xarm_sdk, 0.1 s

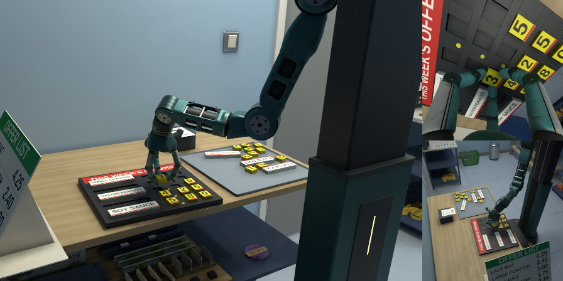R 420 236 842, -1 -1 -100, -99 12 1, 29, tips 0 -22 151, 20 11 152, -20 12 151. Base. Camera -674 781 1377, 79 -52 -32, -54 -84 5
arm.set_servo_cartesian([420.2, 235.6, 842.0, 179.6, -0.3, -97.1])
arm.set_gripper_position(165)
arm.move_thumb(0.0, -22.1, 151.4)
arm.move_index(19.8, 11.4, 151.6)
arm.move_middle(-20.0, 11.5, 151.3)
base.move(0.0, 0.0, 0.0)

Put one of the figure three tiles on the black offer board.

arm.set_servo_cartesian([416.5, 244.2, 834.4, 180.0, 0.1, -93.8])
arm.set_gripper_position(80)
arm.move_thumb(0.0, -14.3, 148.2)
arm.move_index(7.6, 4.5, 146.2)
arm.move_middle(-8.5, 4.4, 145.9)
